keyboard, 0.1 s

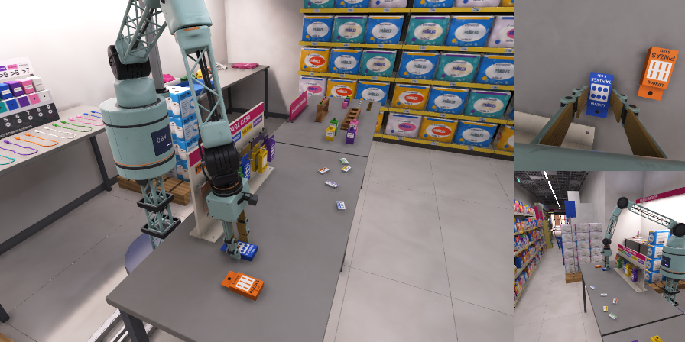R -67 692 715, 10 99 7, -39 10 -92, 55. Base. Camera 1574, -1 50 87, 100 1 0

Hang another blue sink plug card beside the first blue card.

> r3 x2
